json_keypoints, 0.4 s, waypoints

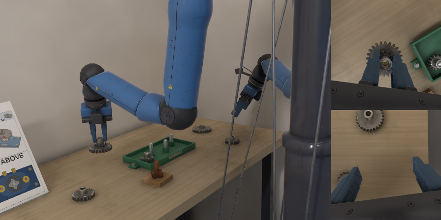R 431 -296 984, 48 18 -86, 42 -91 5, 94. L 481 303 994, 26 -12 -96, -44 -90 -1, 24. Base. Camera -616 767 1375, 81 -54 -25, -56 -82 -5
{"right": {"points": [373.0, -317.0, 1086.4, 407.4, -244.0, 980.9, 455.0, -347.4, 986.4]}, "left": {"points": [449.8, 318.0, 1109.2, 471.7, 283.7, 994.3, 491.0, 322.8, 994.5]}, "base": [0.0, 0.0, 0.000]}

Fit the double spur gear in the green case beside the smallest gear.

{"right": {"points": [372.7, -317.1, 1086.4, 407.1, -244.0, 981.0, 454.8, -347.4, 986.4]}, "left": {"points": [430.1, 169.9, 1115.0, 453.8, 142.4, 1000.2, 464.7, 159.1, 1000.2]}, "base": [-0.1, 0.1, 0.000]}
